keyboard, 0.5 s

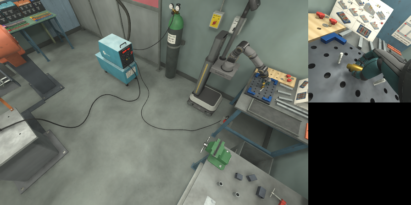R 1202 1076 982, 19 96 22, 75 0 -66, 18, tips 13 24 104, 18 55 105, 3 55 106. Base. Camera 1325, -1 83 56, 100 2 0

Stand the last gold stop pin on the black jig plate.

> d9 r1 w4 k23 j20 x15 thumb 0 1 0
